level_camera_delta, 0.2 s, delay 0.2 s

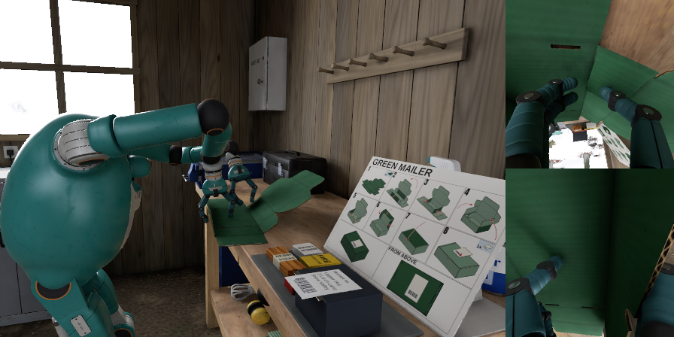R -125 362 1158, 8 99 13, -97 11 -20, 74, tips 0 -47 145, 12 44 146, -12 44 146. L -24 331 1270, 29 83 -47, 94 -16 30, 30, tips 0 23 145, 12 -24 146, -12 -24 147. Base. Camera 375, 0 16 99, 100 -1 0

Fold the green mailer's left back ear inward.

R498510498499500504485t500507500i500500500m500500500 L480471500510501504502t500503501i500500500m500500500 B500500500
